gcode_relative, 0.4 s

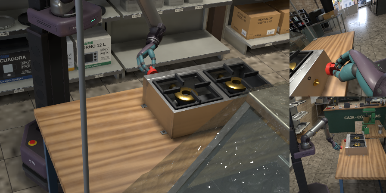R 529 88 98, 74 -36 -57, -45 -89 0, 10, tips 16 36 124, 21 60 125, 4 60 125, -13 55 121, -28 57 109. Base. Camera 1596 -1297 1126, -51 65 -56, 77 64 4

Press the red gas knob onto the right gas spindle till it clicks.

G91 G1 X26.3 Y23.3 Z-22.5 A-2.8 B-4.9 C0.4 S0.0
